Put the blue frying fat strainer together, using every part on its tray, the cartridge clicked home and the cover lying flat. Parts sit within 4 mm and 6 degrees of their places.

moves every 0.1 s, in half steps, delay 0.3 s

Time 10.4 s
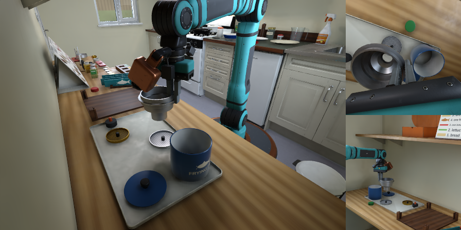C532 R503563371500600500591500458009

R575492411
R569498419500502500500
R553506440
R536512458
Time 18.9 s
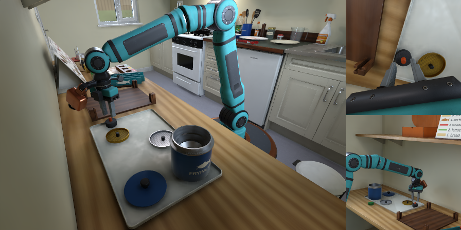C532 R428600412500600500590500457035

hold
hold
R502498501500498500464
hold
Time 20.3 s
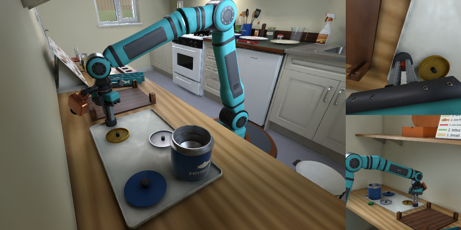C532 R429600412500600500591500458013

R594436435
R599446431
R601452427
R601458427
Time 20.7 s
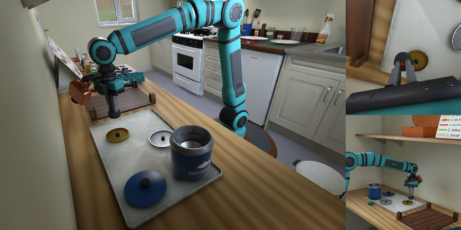C532 R441586403499600500591501458013

R603462426
R605466427
R606468425
R604472424
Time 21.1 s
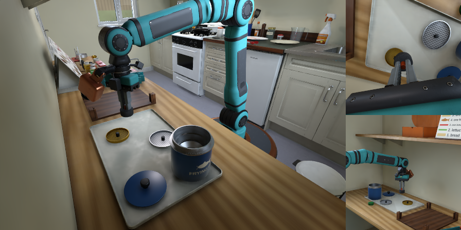C532 R459578389499600500591501458013

R604474424
R606476425
R606480425
R607482424
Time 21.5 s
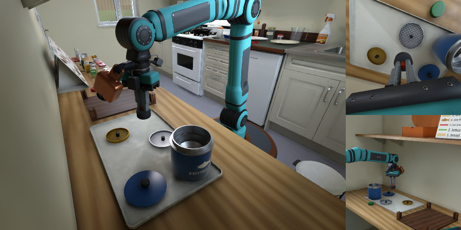C532 R478572375499600500591501458013

R603488426
R599492431
R584500441
R562508456
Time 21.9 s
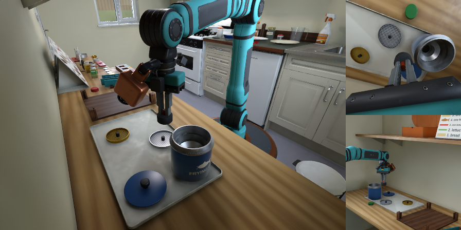C532 R497569361499600500591501458013

R538510473
hold
hold
hold
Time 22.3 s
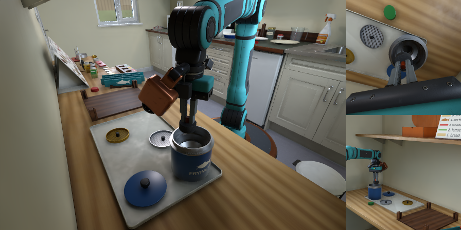C532 R512570351499600500591501458013

hold
hold
R501500503
R499500502
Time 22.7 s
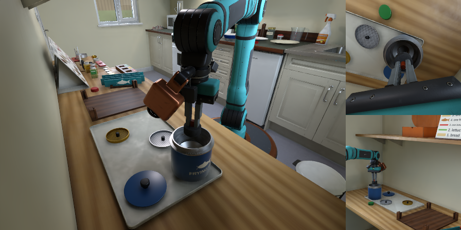C532 R512570350500600500591500458013

hold
hold
hold
R501516503
R501536503
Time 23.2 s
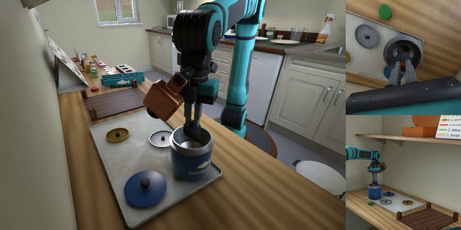C532 R512570350500600500591500458013

R501558503
R502566501
R502568501
R502562501
R501556503
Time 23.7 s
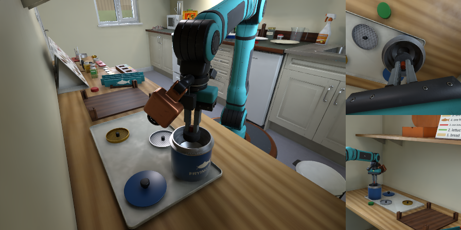C532 R512578350500600500591500458013

R501548503
R501540503
R502530501
R502526501
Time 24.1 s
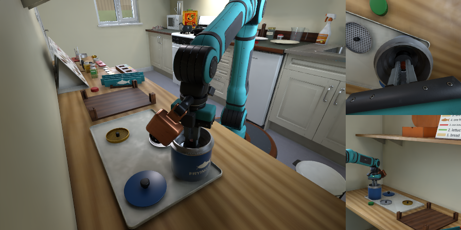C532 R512590350500600500591500458013

R502522501
hold
hold
R502506501
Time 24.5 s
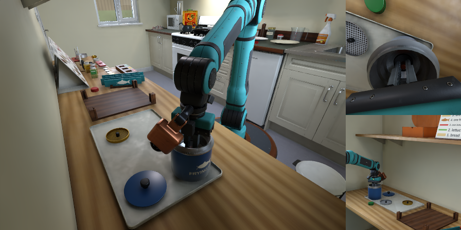C532 R512595350499600500591500458013

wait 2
R502498501
R502492501
R502486501
R501482503
hold
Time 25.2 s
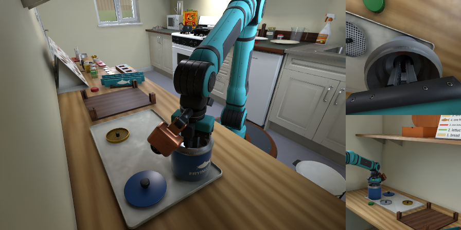C532 R512596350500600500591500458013

R501490503
hold
hold
R502500501
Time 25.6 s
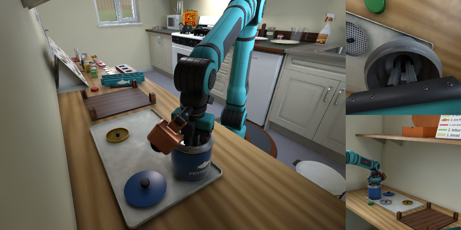C532 R512594350500600500591500458013

R502504501
R502506501
R499504502
hold
R501498503500500500510
hold
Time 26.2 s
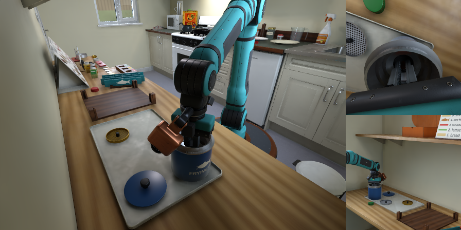C532 R512595350500600500591500458013

R502496501
hold
R500494500
R501474503
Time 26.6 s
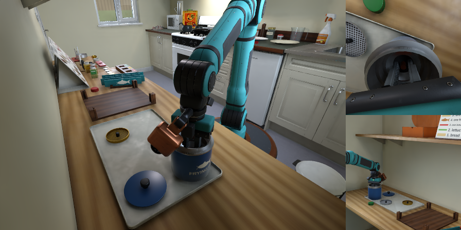C532 R512595350500600500591500458023

R501448503
R501416503
R498400504
R483402511
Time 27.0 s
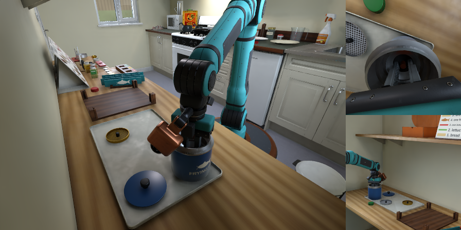C532 R512593350500600500591500458023

R463422523500500500513
R433452539
R412480553
R400502560
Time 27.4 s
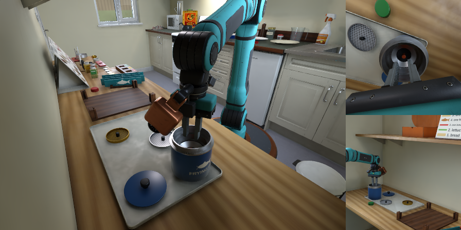C532 R510576351500600500591500458023

R399516561
R400524560
R400530560
R402534561
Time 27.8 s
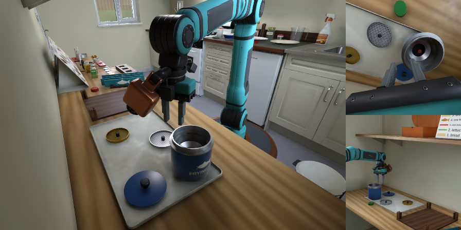C532 R494573361500600500591500458036

R402538559
R405540558
R403542557
R405544558
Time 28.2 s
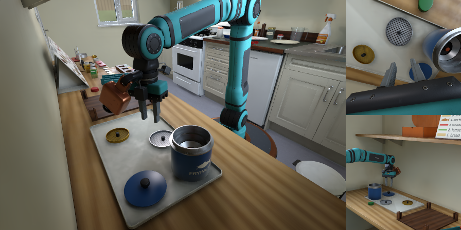C532 R476579371500600500591499458036

R406546556
R410550554
R416548550
R435544540
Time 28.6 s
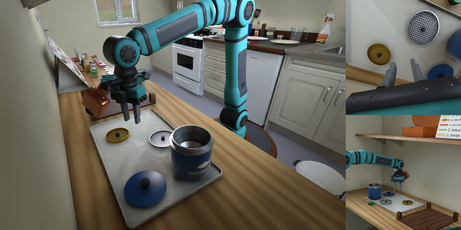C532 R458587382501600500591499458036

R454534530
R478518515
R492506507
hold
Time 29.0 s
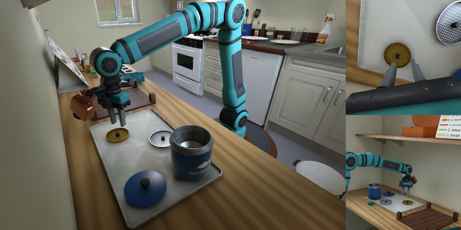C532 R443596390500600500591499458036

hold
hold
hold
R503496499
R505496498
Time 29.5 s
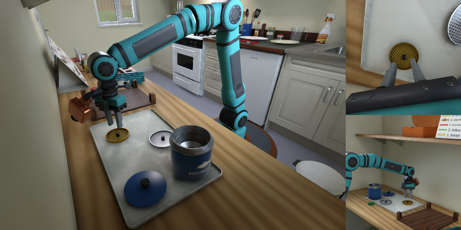C532 R441598392500600500591500458036

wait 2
R502496501
hold
R502500501
R502516501
R502532501
R502544501
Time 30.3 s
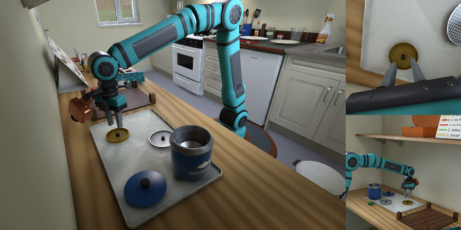C532 R441598391500600500591500458036

R502546501
R502540501
R502528501
R502512501
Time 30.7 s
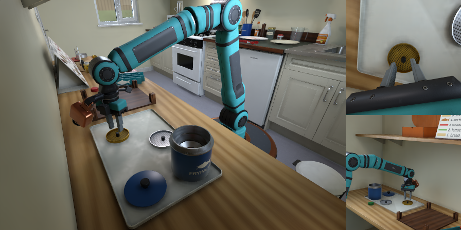C532 R441604391500600500591500458036

hold
hold
R502496501500502500464
hold
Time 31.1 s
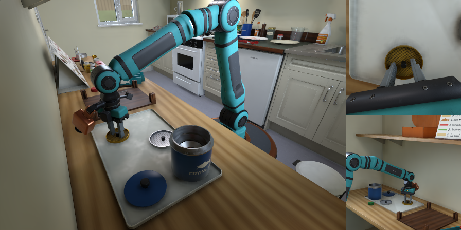C532 R441610391500600500591500458036

hold
hold
R503494499
R504472500
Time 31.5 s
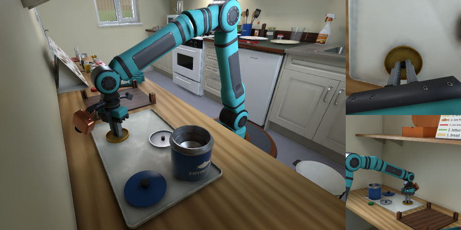C532 R441609392500600500590500457013

R508446498
R525420486
R546410473
R568412462
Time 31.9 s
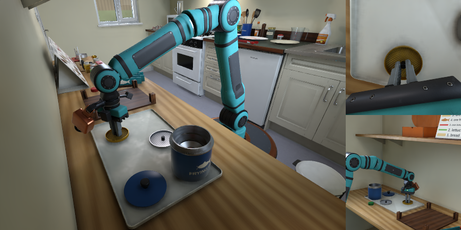C532 R441606391500600500590500457012

R581420455
R591432449
R596440447
R600448445
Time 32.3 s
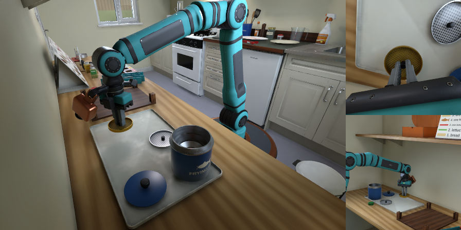C532 R452590385500600500590501457012

R600452445
R601456443
R602460441
R604464442
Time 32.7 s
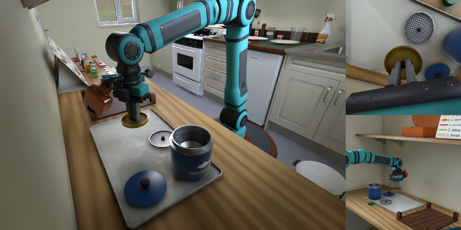C532 R470580375499600500590501457012

R605470441
R606474441
R606482441
R600492445
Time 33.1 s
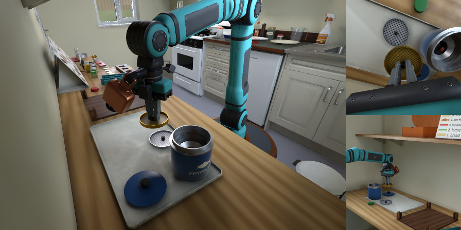C532 R488574364499600500590501457012

R591502449
R566514463
R542522477
R519518490
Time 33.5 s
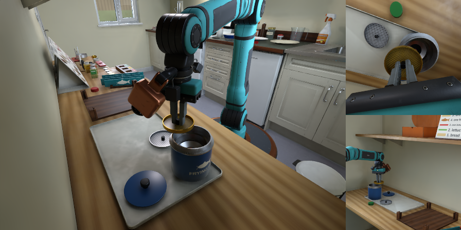C532 R507572353499600500590501457012

hold
hold
hold
hold
